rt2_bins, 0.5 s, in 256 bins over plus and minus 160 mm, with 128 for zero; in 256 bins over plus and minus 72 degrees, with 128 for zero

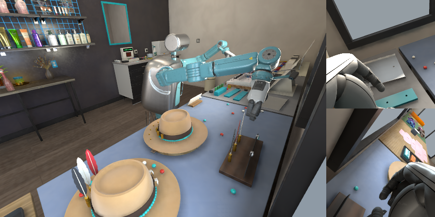R 548 -625 1031, 1 -1 -100, -48 -88 0, 8, tips 17 31 106, 18 63 108, 6 43 74. L 561 260 1062, -14 -40 -91, -94 35 0, 20, tips 15 -22 124, 15 -71 126, 6 -43 74. Base. Camera 364 -1162 1320, -26 86 -44, 96 26 -6

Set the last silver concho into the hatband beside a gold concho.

0 128 128 128 128 128 128 234 128 128 128 128 128 128 128 128 128 128 128 128 128 128 128 201 128 128 128 128 128 128 128 128 128 128 123 132
